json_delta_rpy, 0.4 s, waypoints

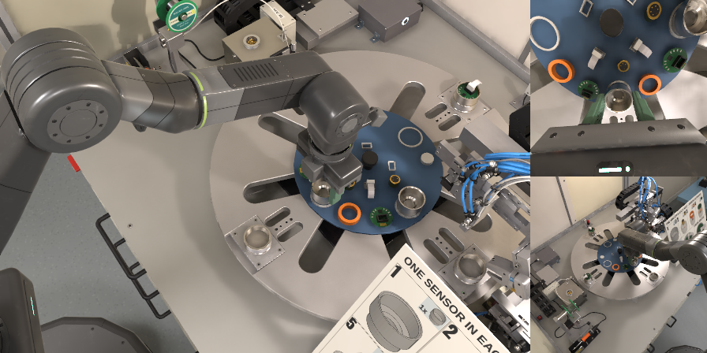R 725 41 42, 0 0 -100, 26 -97 0, 46. Base. Camera 479 -371 877, 16 48 -86, 93 -36 -3

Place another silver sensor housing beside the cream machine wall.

{"arm": {"position": {"x": -51.1, "y": -13.3, "z": 36.5}, "rotation": {"roll": 0.1, "pitch": -0.5, "yaw": 0.0}, "grip": 0.33}, "base": {"forward": 0.1, "left": -0.1, "turn_left": 0.0}}
